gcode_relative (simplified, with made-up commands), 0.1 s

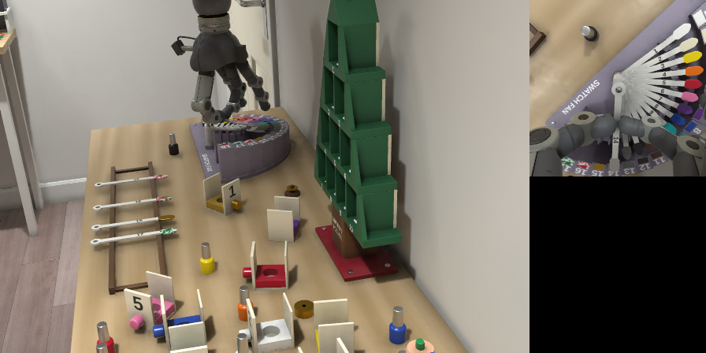R 779 42 77, 0 0 -100, 97 23 0, 1, tips 0 -14 158, 30 106 170, 0 10 160, -30 106 170. Camera -6 -944 513, 61 68 -41, 72 -69 -6

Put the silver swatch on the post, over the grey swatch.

G91 G1 X0.4 Y0.4 Z-1.2 A0.0 B0.0 C0.0 S0.0
